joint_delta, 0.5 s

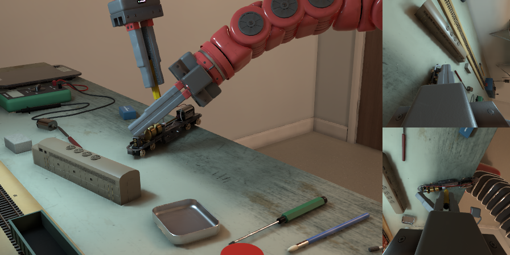R joints 55 35 -30 -11 30 -20 69, 585 -246 956, -9 22 -97, -98 -17 6, 10. L joints -28 9 -10 15 -47 -13 110, 654 -185 899, 79 -23 -57, 44 -44 78, 0. Torso joints 829. Camera 991 447 1140, -54 -78 -32, -82 58 -3

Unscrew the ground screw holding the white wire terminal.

R498499501499498502500491 L501501500499501500501500
